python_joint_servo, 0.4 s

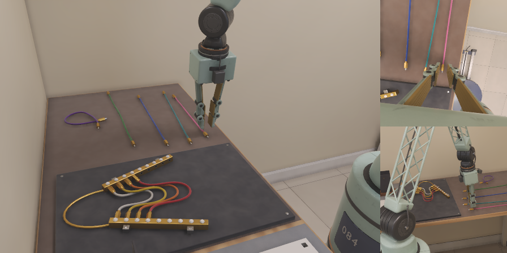R joints 51 25 131 -15 20 52, 375 -467 60, -1 -12 -99, -100 -1 1, 25. Torso joints 7. Base. Camera 751 384 547, -31 -82 -48, -94 34 2
arm.servo_j([0.883, 0.436, 2.280, -0.257, 0.347, 0.913])
arm.gripper.move(0.025)
torso.move(0.007)
base.move(0.000, 0.000, 0.000)

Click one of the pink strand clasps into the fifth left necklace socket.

arm.servo_j([0.877, 0.489, 2.313, -0.433, 0.246, 1.093])
